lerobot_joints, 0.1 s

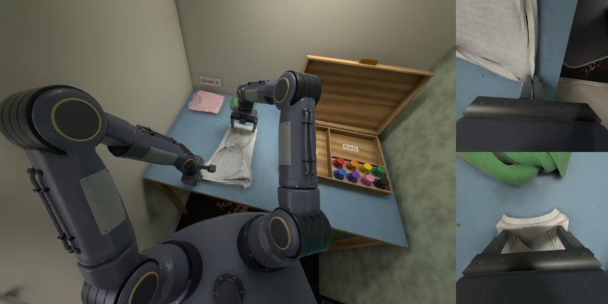R joints 3 57 -4 69 -20 54 37, 597 -249 17, 0 0 -100, -51 -86 0, 103. L joints -28 45 -3 120 -37 18 -60, 372 21 23, 10 -14 -98, -86 49 -16, 3. Torso joints 465. Base. Head -15 57. Camera 41 -19 706, 52 -14 -84, -26 -97 0
{"right_j1.pos": 3.2, "right_j2.pos": 57.1, "right_j3.pos": -4.1, "right_j4.pos": 68.6, "right_j5.pos": -20.3, "right_j6.pos": 54.2, "right_j7.pos": 37.1, "right_grip.pos": 94, "left_j1.pos": -28.0, "left_j2.pos": 45.0, "left_j3.pos": -3.5, "left_j4.pos": 120.4, "left_j5.pos": -37.2, "left_j6.pos": 17.9, "left_j7.pos": -59.8, "left_grip.pos": 2, "t1.pos": 465.4, "forward.pos": 0.0, "left.pos": 0.0, "turn_left.pos": 0.0, "pan.pos": -15.0, "tilt.pos": 57.0}

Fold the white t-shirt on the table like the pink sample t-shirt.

{"right_j1.pos": 3.2, "right_j2.pos": 57.1, "right_j3.pos": -4.1, "right_j4.pos": 68.7, "right_j5.pos": -20.3, "right_j6.pos": 54.0, "right_j7.pos": 37.2, "right_grip.pos": 94, "left_j1.pos": -24.8, "left_j2.pos": 45.3, "left_j3.pos": -1.7, "left_j4.pos": 119.5, "left_j5.pos": -36.7, "left_j6.pos": 19.2, "left_j7.pos": -62.1, "left_grip.pos": 16, "t1.pos": 465.3, "forward.pos": 0.0, "left.pos": 0.0, "turn_left.pos": 0.0, "pan.pos": -14.8, "tilt.pos": 57.0}
